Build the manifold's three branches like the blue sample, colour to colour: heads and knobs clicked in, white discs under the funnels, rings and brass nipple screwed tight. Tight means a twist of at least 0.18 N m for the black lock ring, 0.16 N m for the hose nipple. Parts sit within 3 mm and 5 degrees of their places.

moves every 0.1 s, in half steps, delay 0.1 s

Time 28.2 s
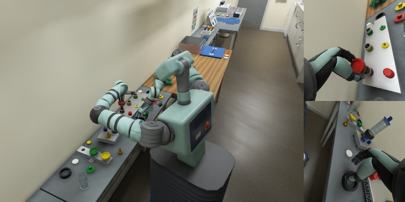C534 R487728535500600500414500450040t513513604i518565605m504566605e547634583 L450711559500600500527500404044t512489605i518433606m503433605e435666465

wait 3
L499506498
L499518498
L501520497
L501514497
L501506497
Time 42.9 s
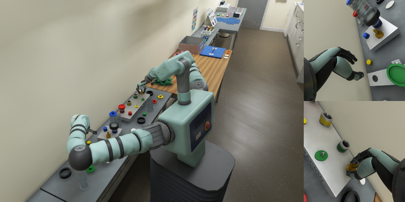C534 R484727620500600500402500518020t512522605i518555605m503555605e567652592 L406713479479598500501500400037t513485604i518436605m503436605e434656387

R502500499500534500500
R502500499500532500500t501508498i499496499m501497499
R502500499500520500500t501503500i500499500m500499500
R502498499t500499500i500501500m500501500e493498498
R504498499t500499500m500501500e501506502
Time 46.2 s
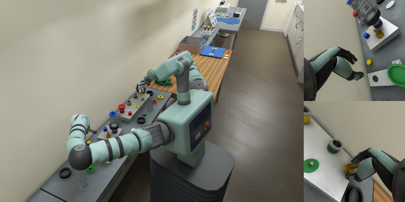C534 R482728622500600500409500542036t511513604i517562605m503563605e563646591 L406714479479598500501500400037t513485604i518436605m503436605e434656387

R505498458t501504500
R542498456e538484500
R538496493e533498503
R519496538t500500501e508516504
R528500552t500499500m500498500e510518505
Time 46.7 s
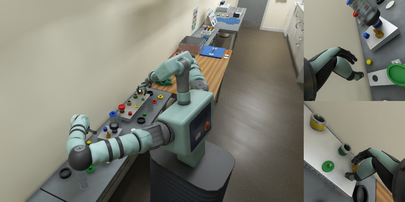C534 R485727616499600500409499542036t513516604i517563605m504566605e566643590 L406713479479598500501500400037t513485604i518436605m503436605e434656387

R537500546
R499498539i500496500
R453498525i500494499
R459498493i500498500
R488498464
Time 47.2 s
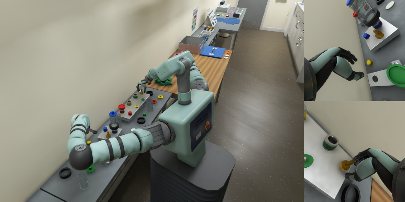C534 R483728626500600500409500542035t513515604i518562605m503563605e564648591 L407713479479598500501500400037t513485604i518436605m503436605e434656387

R486494458t500501500i500501500e477478493
R474494462
R505496458t502504500e506490498
R542498456t502505500
R539498495t501501500
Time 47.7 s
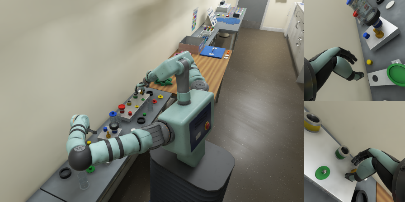C534 R482728615500600500409500542035t513515604i518563605m503563605e562644590 L406714479479598500501500400037t513485604i518436605m503436605e434656387

R520498540
R527500552
R537500546
R498498537
R453496525i500494500
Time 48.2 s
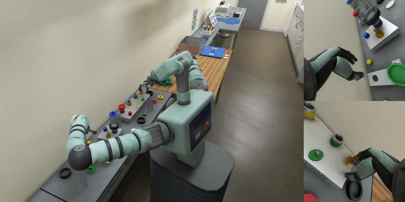C534 R489728624500600500409500542036t513516604i518565605m503563605e569645591 L406714479479598500501500400037t513485604i518436605m503436605e434656387

R459496493i500498500
R488498464e479480495
R484496459i500501500e474476492
R472494463e466488493
R504496456t503504500e502492499
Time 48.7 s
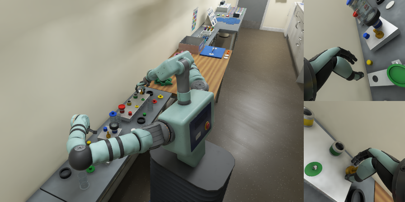C534 R480728620500600500409500542039t511511605i518563605m503563605e562645590 L407713479479598500501500400037t513485604i518436605m503436605e434656387

R544498451t502506500e546490503
R541496467t500502500e536492500
hold
Rt499499500
R501498497
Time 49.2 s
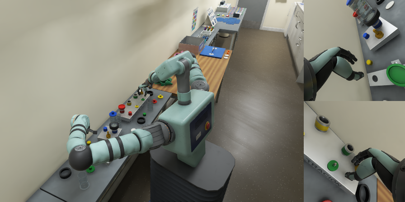C534 R486728612499600500409499542034t513516605i518563605m503563605e567642590 L407713479479598500501500400037t513485604i518436605m503436605e434656387

hold
hold
hold
hold
R499498528
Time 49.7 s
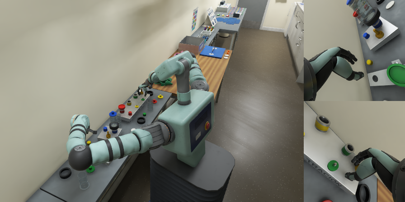C534 R486728612500600500409500542035t513516605i518563605m503563605e567642590 L406713479479598500501500400037t513485604i518436605m503436605e434656387

R502498554
R525498559
R540500548
R500498538
R453496525i499495500
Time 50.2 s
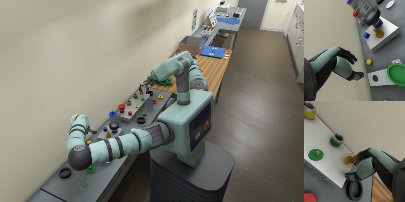C534 R489728624500600500409500542036t513516605i518566606m503563605e569645591 L406714479479598500501500400037t513485604i518436605m503436605e434656387

R459496491
R487498462i500499500
R484496459e472478493
R473494465t502502500e461486492
R505496458t503505500e506490498
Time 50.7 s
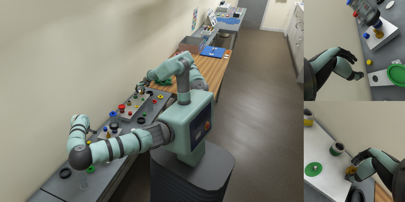C534 R480728620500600500409500542039t511511605i518563606m503563605e561645590 L407713479479598500501500400037t513485604i518436605m503436605e434656387

R544498455e546490505
R539496495t501502500e537504504
R519498538e510520505
R528500552
R537498546t500499500
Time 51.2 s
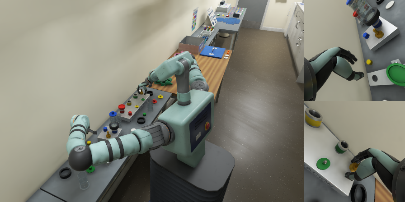C534 R486728619499600500409499542036t513516605i518564606m504566606e566645590 L406714479479598500501500400037t513485604i518436605m503436605e434656387

R498498537
R453498525i499495499
R459498493
R487498462
R484496459i500501500
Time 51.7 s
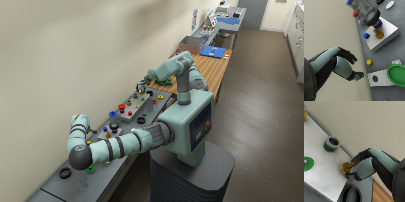C534 R482729624500600500409500542036t512514605i517562605m503563605e564649591 L406714479479598500501500400037t513485604i518436605m503436605e434656387

R473494465t501502500e464488493
R505496458t501505500e494480496
R544498455e540486501
R540498494t500502500e535500503
R519496538e506516504
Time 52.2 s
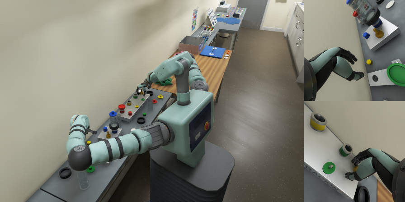C534 R484728614499600500409499542035t513516605i517563605m503564606e565644590 L406714479479598500501500400037t513485604i518436605m503436605e434656387

R528500552e512518504
R537500546t500499500
R499498539i500496500
R453498525i500494500
R459496493i500498500
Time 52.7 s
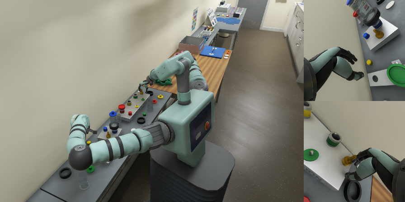C534 R486728626499600500409500542035t513515605i518564605m503563605e568648591 L407713479479598500501500400037t513485604i518436605m503436605e434656387

R488496464
R484496459i500501500
R472496463t502502500e463484492
R505498458e499484496
R544498455t502505499e541488503
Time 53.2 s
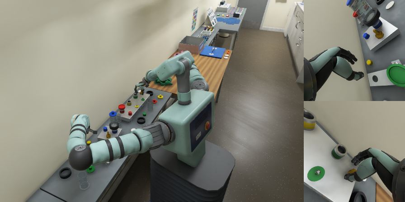C534 R479728618499600500409499542037t512513605i518563605m503563605e560645590 L407713479479598500501500400037t513485604i518436605m503436605e434656387

R540496494t500502500e533500503
R520496540
R527500552t499499500
R538500542
R509498514
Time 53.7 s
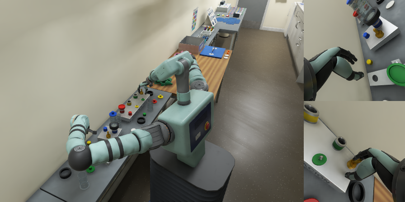C534 R487728622499600500409500542037t513516605i518568606m503564605e568646591 L406714479479598500501500400037t513485604i518436605m503436605e434656387

R470496487i499494500
R468494481i500494500
Ri500498500
hold
Ri500501500
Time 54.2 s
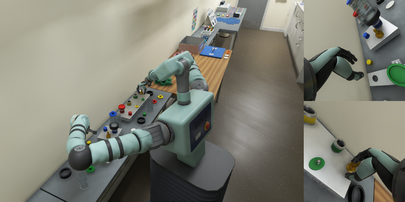C534 R484728621500600500409500542034t512515604i518562606m503563605e565646591 L406714479479598500501500400037t513485604i518436605m503436605e434656387

R502496499i500501500
hold
R499498503
R491498522
R485496537
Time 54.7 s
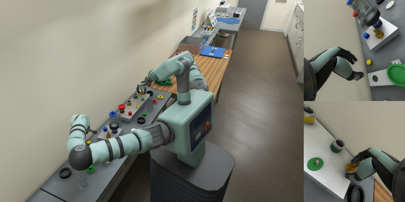C534 R483728622500600500409500542035t512515604i518563605m503563605e565646591 L406713479479598500501500400037t513485604i518436605m503436605e434656387

R494496508
R504496469t501503500e492480496
R488496460e477478493
R472494463
R504496456t504505500e504490499
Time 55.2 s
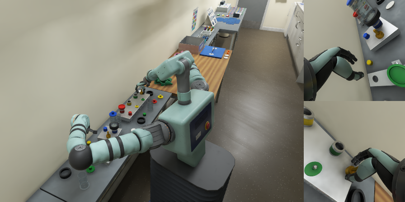C534 R480728620499600500409500542039t510511605i518563606m503563605e562646590 L407713479479598500501500400037t513485604i518436605m503436605e434656387

R542498456e541488503
R539498495t501502500e530498502
R519496538t499500500
R528500552t499499500
R537500546
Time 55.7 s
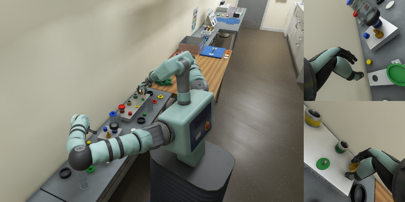C534 R485728619499600500409499542035t513516605i518564606m504565606e566644590 L406713479479598500501500400037t513485604i518436605m503436605e434656387

R498498537
R453496525i499495499
R461498492i500499500
R489498462
R484496459e477480493
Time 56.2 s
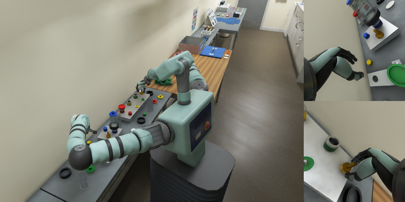C534 R482729624500600500409500542035t512515605i518563605m503563605e564649591 L406714479479598500501500400037t513485604i518436605m503436605e434656387

R473494465e464488493
R505496458t502504500e499488498
R542498456e543488502
R539496495
R522496539
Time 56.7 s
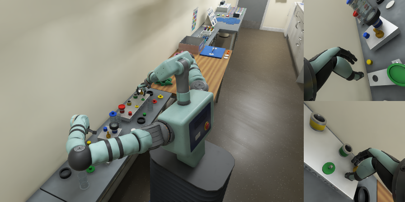C534 R484728614499600500409499542035t513515605i518563606m503564605e565644590 L406714479479598500501500400037t513485604i518436605m503436605e434656387

R528500552
R537500544
R499500539
R454498526i499494499
R459498493i500498500
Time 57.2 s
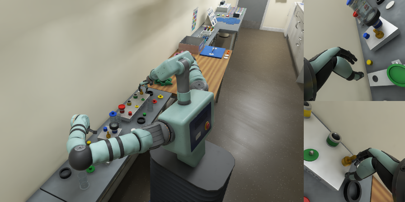C534 R486728626499600500409500542035t513516605i518564606m503563605e568648591 L407713479479598500501500400037t513485604i518436605m503436605e434656387

R487496462e481478494
R485494457i500501500e474474492
R472494463t502501500
R505498458e501488497
R542498456t502505499e546490503
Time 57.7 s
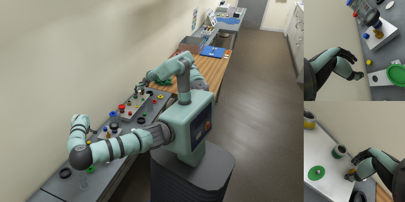C534 R480728618500600500409500542037t512513605i518563605m503563605e560645590 L407713479479598500501500400037t513485604i518436605m503436605e434656387

R539496495t501502500e533500503
R519498538
R527498552t500499500
R537500546m499496499
R499498539i500496500
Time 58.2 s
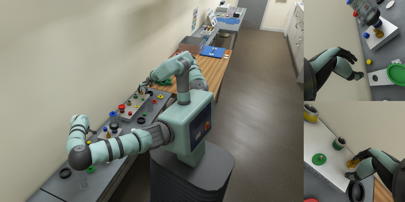C534 R488728622500600500409500542037t513516605i518568606m503564605e567645591 L406714479479598500501500400037t513485604i518436605m503436605e434656387

R453498525
R459498491
R490496465
R506494468e494478496
Rt501502500i500501500
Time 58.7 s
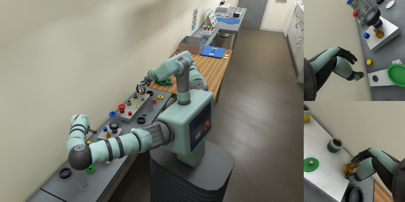C534 R483729622500600500409500542036t512514604i518563606m503563605e564647591 L406714479479598500501500400037t513485604i518436605m503436605e434656387

hold
Rt500501500
hold
hold
R481496488
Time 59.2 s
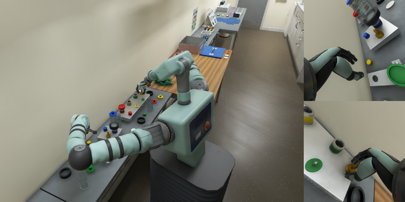C534 R483729621500600500409500542035t513515605i518563606m503563605e563646590 L406714479479598500501500400037t513485604i518436605m503436605e434656387

R468496475
R503498461e504492499
R544496455t501505500e546488503
R540494493t500502500e530496502
R519498538
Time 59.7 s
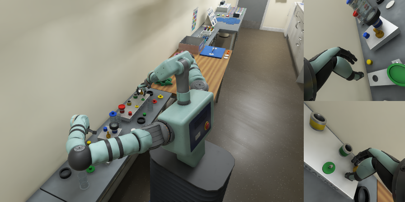C534 R484728614499600500409499542036t513516605i518563606m503565605e565644590 L406714479479598500501500400037t513485604i518436605m503436605e434656387

R527500554m500497500
R537500546t500499500m500495499
R498498537i499496500m500498500
R453498525i499495499m501500500
R461498492i500498500m500501500
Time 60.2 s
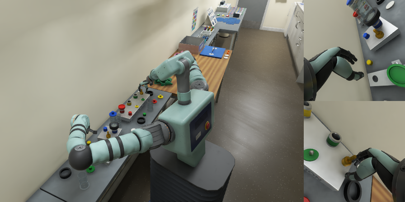C534 R486729626499600500409500542035t513516605i518564606m503562605e568647591 L407713479479598500501500400037t513485604i518436605m503436605e434656387

R488496464
R484494459i500501500e476474491
R473494465t502502500e468486492
R505496458e502492499
R542498456t502506499e541488503
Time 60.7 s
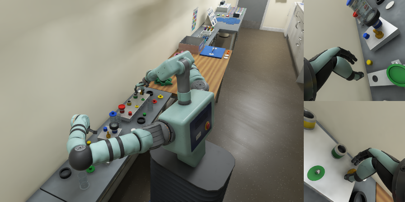C534 R479728618499600500409500542037t512513605i518563605m503563605e560645590 L406713479479598500501500400037t513485604i518436605m503436605e434656387

R539496495t500502500e530496502
R519496538e503512503
R528500552t500499500e510518505
R537500546t500499500m500495499
R498498537i500496500m500498500
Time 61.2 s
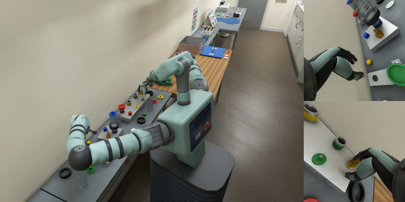C534 R488729622499600500409500542037t513516604i518568606m503564605e567645591 L406714479479598500501500400037t513485604i518436605m503436605e434656387

R452496525i500495500
R459498493i500499500
R489498462
R486494458e477478493
R473494465
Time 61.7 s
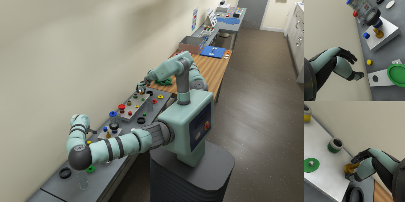C534 R482729622500600500409500542037t511513605i518563605m503563605e563647591 L406714479479598500501500400037t513485604i518436605m503436605e434656387

R505496458t502504500e506490498
R542496456t501505500
R539498495t500502500
R519498538
R528500552
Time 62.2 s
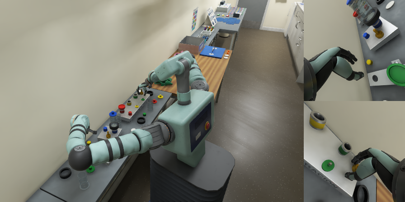C534 R485728616499600500409499542036t513516605i518563605m504566606e566643590 L406713479479598500501500400037t513485604i518436605m503436605e434656387

R537500546
R499498539
R453496525i499495500
R461498490
R487498462i500499500e477476493
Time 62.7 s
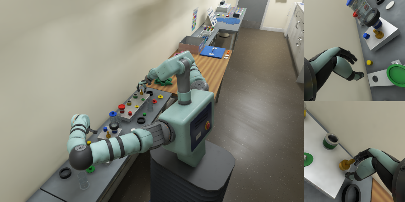C534 R483729626500600500409500542034t513516605i518563606m503563605e565649591 L407713479479598500501500400037t513485604i518436605m503436605e434656387

R484494459e476474491
R473494465t502501500i500501500e468492494
R505496458i500501500e502492499
R542496451t503505500e544484504
R541498465t501502500
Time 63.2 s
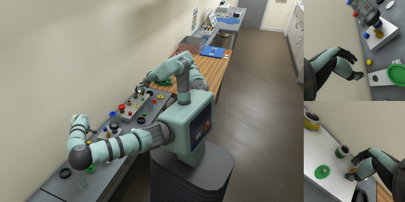C534 R482729615500600500409500542036t512514605i517563606m503563605e561644590 L406714479479598500501500400037t513485604i518436605m503436605e434656387

hold
hold
hold
hold
R504496499
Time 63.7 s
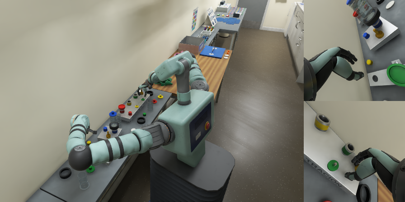C534 R485729612500600500409500542035t513516605i517563606m504563605e567643590 L406714479479598500501500400037t513485604i518436605m503436605e434656387

R503496514 L504496499
R501498540
R513498557
R538500555
R523498543m499497499
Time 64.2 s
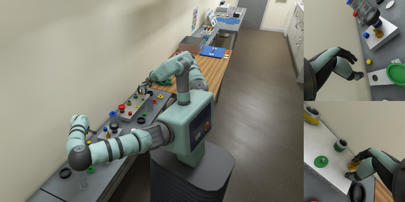C534 R486728621500600500409500542037t513516605i518566606m504564606e566644590 L406714479479598500501500400037t513485604i518436605m503436605e434656387

R471498533i500495500
R450498509
R476498474i500499500
R489494457e480470492
R474494462
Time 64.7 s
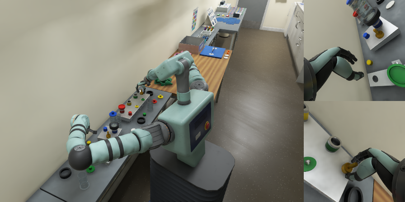C534 R482729623500600500409500542035t511515605i518563606m503563605e563648591 L406714479479598500501500400037t513485604i518436605m503436605e434656387

R484496461e482492496
R527496450e530490502
R545496472e546494503
R526496521e523516505
R521500548e512520504
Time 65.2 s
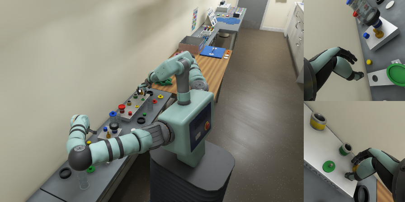C534 R485728615499600500409499542036t513515605i518563606m503566606e566643590 L406713479479598500501500400037t513485604i518436605m503436605e434656387

R540502548
R523498541
R471498533
R450496509
R476498474
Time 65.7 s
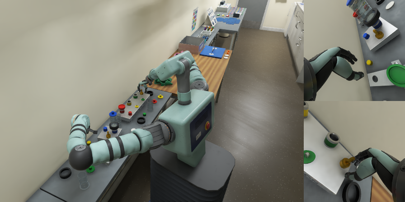C534 R484729626500600500409500542035t513516605i518563606m503563605e566649591 L407713479479598500501500400037t513485604i518436605m503436605e434656387

R490496459
R474494462t502500500
R484496461e475484494
R527498450e518478498
R545496472t501503500e543492502
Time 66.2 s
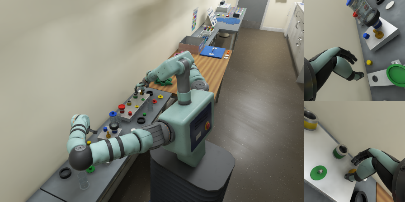C534 R481729617500600500409500542036t512514605i518563606m503563605e561645590 L407714479479598500501500400037t513485604i518436605m503436605e434656387

R526494521
R521500548
R539500550
R532498531m500497500
R501496504m500499500
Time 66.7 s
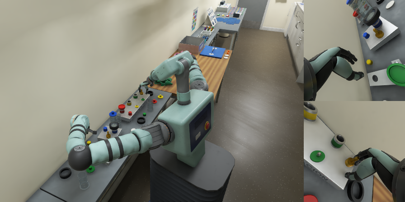C534 R489729623500600500409500542037t513516605i518568606m503563605e569646591 L406714479479598500501500400037t513485604i518436605m503436605e434656387

R476494485i500495499
R470496481i500498499
R478496484t500505500m500495500
R491498493i500501500
R499498498t500506500m500495500
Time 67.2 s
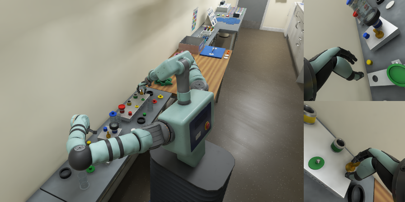C534 R484728621500600500409500542031t513518605i517562605m503560605e566646591 L406714479479598500501500400037t513485604i518436605m503436605e434656387

Rt500505500m500495500
Rt500505499m500495500
Rt500500499m500495500
Rm500495500
Rt500507498i500496499m500498499
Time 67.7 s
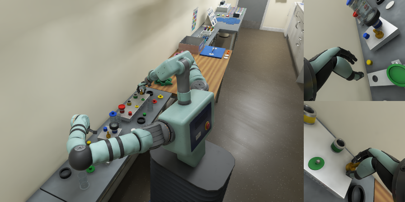C534 R484729621500600500409500542025t513521604i517564605m503554605e565647591 L406713479479598500501500400037t513485604i518436605m503436605e434656387

Rt502522493i500487497m501495497
Rt503529490i500483496m501493496
Rt503528490
Rt503529487i499487496m500490495
Rt503532485i499484495m500489495
R499496498500508500500t504533484i499483495m500488495
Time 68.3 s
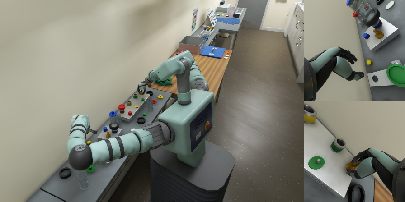C534 R484729621500600500409500542018t513525604i518557604m503553605e565647591 L407713479479598500501500400037t513485604i518436605m503436605e434656387

R499496498500520500500i499483494
R497496499500530500500m501489495
R497496499500532500500e485500499
R497496499502534499500
R497496499503534501500
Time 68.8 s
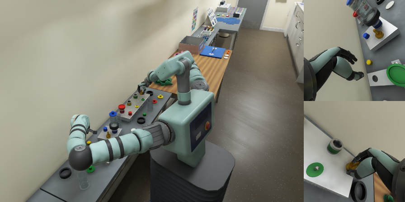C534 R484729621500600500419500558017t513525604i517557604m502552604e563644590 L406713479479598500501500400037t513485604i518436605m503436605e434656387

R498496501501534502500
R498496501500534500500
R498496501500532500500
R498496501501532502500
R498496501501526502500
